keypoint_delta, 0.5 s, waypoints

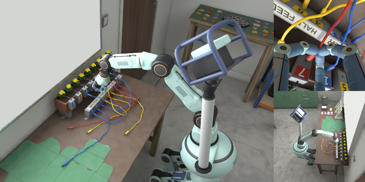R -151 1106 1253, -18 98 7, -37 0 -93, 0, tips 0 -10 132, 3 3 133, -6 5 132. Base. Camera 1228, 5 65 75, 100 -8 0

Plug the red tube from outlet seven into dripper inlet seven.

R504506496499496536472496483t500525477i470481459m528483464 B500500500
